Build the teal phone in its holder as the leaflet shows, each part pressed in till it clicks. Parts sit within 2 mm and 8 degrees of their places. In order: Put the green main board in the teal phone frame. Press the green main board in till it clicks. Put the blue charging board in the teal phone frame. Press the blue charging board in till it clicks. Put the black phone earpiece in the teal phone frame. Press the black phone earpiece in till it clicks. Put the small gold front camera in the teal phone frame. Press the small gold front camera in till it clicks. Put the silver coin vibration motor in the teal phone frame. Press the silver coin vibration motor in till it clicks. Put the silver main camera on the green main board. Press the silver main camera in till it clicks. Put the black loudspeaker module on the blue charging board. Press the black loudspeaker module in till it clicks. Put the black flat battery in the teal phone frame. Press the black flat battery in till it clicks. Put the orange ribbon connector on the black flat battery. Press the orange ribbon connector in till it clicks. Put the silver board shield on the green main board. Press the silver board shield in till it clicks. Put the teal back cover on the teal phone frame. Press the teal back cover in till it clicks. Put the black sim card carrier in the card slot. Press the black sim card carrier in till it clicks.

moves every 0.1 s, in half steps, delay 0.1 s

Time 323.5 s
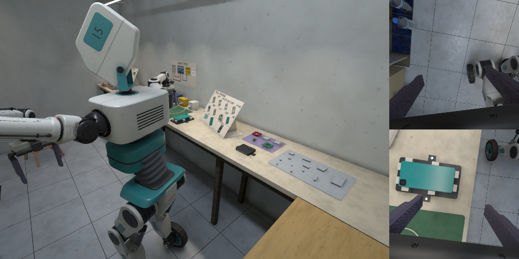C525 R444632642518596481425501434128e426573580 L333639415500600500550500587128e353549346

done
